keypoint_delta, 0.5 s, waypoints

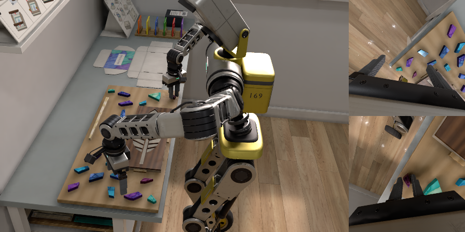R 33 1055 1574, 1 100 0, -79 1 -62, 23. L -154 925 889, 0 100 -1, -45 1 89, 110. Base. Camera 1097, 2 60 80, 100 -3 0

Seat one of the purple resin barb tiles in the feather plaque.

R500503500493500494507500506 L500500500 B500500500
